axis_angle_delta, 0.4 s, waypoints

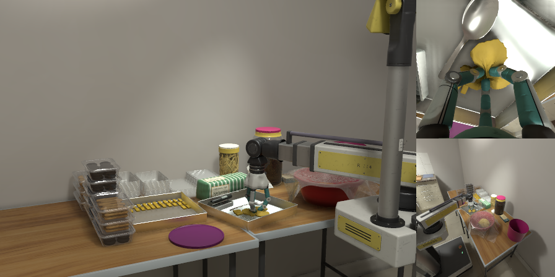R 527 251 17, 3 1 -100, -98 -21 -3, 12, tips 0 -11 145, 13 8 145, -13 8 144. Camera -907 1098 614, 90 -40 -19, -41 -91 -1

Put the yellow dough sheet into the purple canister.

position: 0.0 0.0 0.5; rotation: 0.20 -0.98 -0.01 10.1; gripper: 1.1; thumb: 0.0 0.0 0.0; index: -0.1 -0.1 0.0; middle: 0.0 0.0 0.1
